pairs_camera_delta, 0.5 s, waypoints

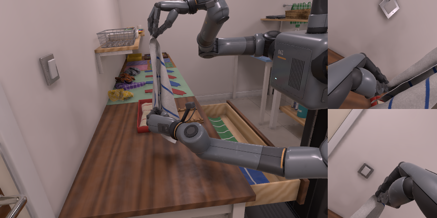R -30 -257 714, -50 81 31, -86 -43 -26, 0, tips 14 41 124, 23 45 123, 6 51 126, -13 47 121. L -26 8 800, -7 -37 93, 99 -10 4, 0, tips 16 -42 124, 24 -50 125, 6 -50 125, -13 -48 121. Base. Camera 1325, -8 -91 -41

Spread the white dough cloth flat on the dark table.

R: position x=-2 y=+0 z=+2 thumb thumb_x=+7 thumb_y=+31 thumb_z=-15 index index_x=-1 index_y=-13 index_z=-6 middle middle_x=+0 middle_y=-12 middle_z=-6 ring ring_x=+0 ring_y=+0 ring_z=+0 | L: position x=-1 y=+1 z=-5 rotation rx=-1.6 ry=-0.5 rz=+0.2 thumb thumb_x=+5 thumb_y=-29 thumb_z=-14 index index_x=-2 index_y=+19 index_z=-9 middle middle_x=+0 middle_y=+9 middle_z=-5 ring ring_x=+0 ring_y=+0 ring_z=+0
